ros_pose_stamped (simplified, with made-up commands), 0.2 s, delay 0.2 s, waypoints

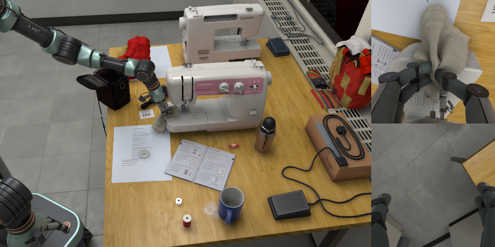R 656 -238 1176, 0 0 -100, 0 100 0, 126, tips 0 -75 146, 12 74 147, -12 74 147. L 555 554 941, 32 16 -93, -63 77 -8, 1, tips 0 9 144, 12 -9 144, -12 -9 146. Camera 1112 -395 1984, -31 63 -72, 89 46 2
right_pose: {position: {x: 0.6564, y: -0.2377, z: 1.1764}, orientation: {x: 0.000, y: -1.000, z: 0.001, w: 0.001}}
right_gripper: {position: 0.1261}
right_thumb: {thumb_x: 0.0000, thumb_y: -0.0749, thumb_z: 0.1456}
right_index: {index_x: 0.0115, index_y: 0.0736, index_z: 0.1467}
right_middle: {middle_x: -0.0115, middle_y: 0.0736, middle_z: 0.1467}
left_pose: {position: {x: 0.5546, y: 0.5544, z: 0.9410}, orientation: {x: -0.335, y: 0.924, z: 0.021, w: 0.182}}
left_gripper: {position: 0.0005}
left_thumb: {thumb_x: 0.0000, thumb_y: 0.0089, thumb_z: 0.1436}
left_index: {index_x: 0.0115, index_y: -0.0086, index_z: 0.1445}
left_middle: {middle_x: -0.0115, middle_y: -0.0087, middle_z: 0.1457}

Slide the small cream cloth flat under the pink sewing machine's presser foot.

right_pose: {position: {x: 0.6565, y: -0.2373, z: 1.1764}, orientation: {x: 0.000, y: -1.000, z: 0.001, w: 0.001}}
left_pose: {position: {x: 0.5540, y: 0.5554, z: 0.9391}, orientation: {x: -0.336, y: 0.924, z: 0.020, w: 0.183}}
left_gripper: {position: 0.0413}
left_thumb: {thumb_x: 0.0000, thumb_y: 0.0303, thumb_z: 0.1457}
left_index: {index_x: 0.0115, index_y: -0.0304, index_z: 0.1466}
left_middle: {middle_x: -0.0115, middle_y: -0.0290, middle_z: 0.1468}
